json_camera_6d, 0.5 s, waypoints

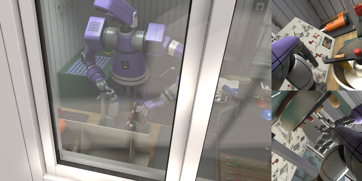R -189 57 1698, -29 33 -90, 96 14 -26, 74, tips 14 2 124, 24 91 125, 6 92 125, -10 40 66. L 56 147 1535, -29 86 43, 91 11 40, 23, tips 15 -20 124, 15 -73 125, 7 -44 74, -10 -40 66. Base. Camera 1087, 5 -86 -51
{"right": {"position": [-0.189, 0.057, 1.698], "rotation": [-0.043, 0.934, 0.353, 0.956, 0.141, -0.257], "gripper": 0.074, "thumb": [0.014, 0.002, 0.124], "index": [0.024, 0.091, 0.125], "middle": [0.006, 0.092, 0.125], "ring": [-0.010, 0.040, 0.066]}, "left": {"position": [0.056, 0.147, 1.535], "rotation": [-0.299, -0.507, 0.809, 0.909, 0.107, 0.403], "gripper": 0.023, "thumb": [0.015, -0.020, 0.124], "index": [0.015, -0.073, 0.125], "middle": [0.007, -0.044, 0.074], "ring": [-0.010, -0.040, 0.066]}, "base": [0.000, 0.000, 0.000]}

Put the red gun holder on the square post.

{"right": {"position": [-0.250, 0.057, 1.725], "rotation": [0.363, 0.664, 0.654, 0.869, 0.012, -0.494], "gripper": 0.096, "thumb": [0.015, -0.010, 0.124], "index": [0.024, 0.103, 0.125], "middle": [0.006, 0.103, 0.125], "ring": [-0.010, 0.040, 0.066]}, "left": {"position": [0.056, 0.147, 1.535], "rotation": [-0.299, -0.507, 0.809, 0.909, 0.107, 0.403], "gripper": 0.024, "thumb": [0.015, -0.020, 0.124], "index": [0.015, -0.074, 0.125], "middle": [0.007, -0.044, 0.075], "ring": [-0.010, -0.040, 0.066]}, "base": [0.000, 0.000, 0.000]}
